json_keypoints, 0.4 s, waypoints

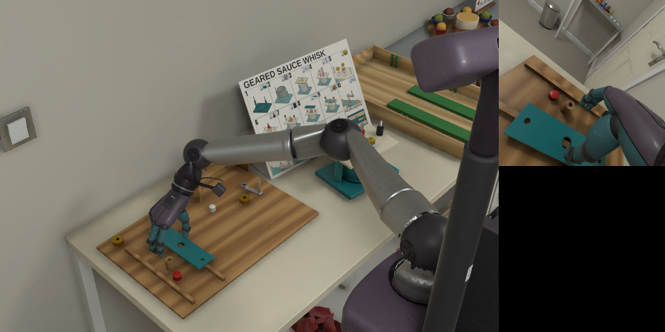R 642 204 57, 0 3 -100, -3 100 3, 74, tips 15 2 125, 24 91 125, 6 91 125, -10 40 66, -21 39 59. Base. Camera -365 906 1248, 57 -55 -62, -70 -71 -1
{"arm": {"points": [642.1, 199.7, 177.4, 643.9, 157.0, 55.9, 640.9, 250.4, 59.1], "thumb": [15.1, 2.5, 124.5], "index": [24.0, 91.2, 125.3], "middle": [6.4, 90.8, 125.3], "ring": [-9.5, 40.3, 66.2], "little": [-21.5, 39.0, 59.4]}, "base": [0.0, 0.0, 0.000]}

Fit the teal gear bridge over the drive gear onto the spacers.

{"arm": {"points": [643.5, 176.0, 161.5, 646.2, 129.6, 41.2, 641.7, 224.0, 41.8], "thumb": [15.2, 1.9, 124.6], "index": [24.2, 91.7, 125.1], "middle": [6.5, 90.3, 125.3], "ring": [-9.6, 40.6, 64.9], "little": [-21.3, 38.8, 59.5]}, "base": [-0.4, -0.4, 0.000]}
